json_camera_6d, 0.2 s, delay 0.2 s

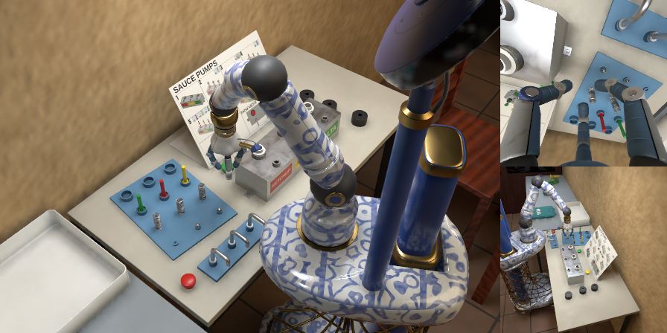R -66 5 1668, 2 69 72, -79 45 -41, 40, tips 0 -28 146, 24 14 147, -24 14 146. Base. Camera 2153, -1 -69 -72
{"arm": {"position": [-0.066, 0.005, 1.668], "rotation": [0.607, 0.569, -0.554, -0.794, 0.449, -0.410], "gripper": 0.040, "thumb": [0.000, -0.028, 0.146], "index": [0.024, 0.014, 0.147], "middle": [-0.024, 0.014, 0.146]}, "base": [0.000, 0.000, 0.000]}

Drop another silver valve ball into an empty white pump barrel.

{"arm": {"position": [-0.127, 0.082, 1.642], "rotation": [0.635, 0.551, -0.542, -0.772, 0.462, -0.436], "gripper": 0.040, "thumb": [0.000, -0.028, 0.146], "index": [0.024, 0.013, 0.146], "middle": [-0.025, 0.014, 0.146]}, "base": [0.000, 0.000, 0.000]}
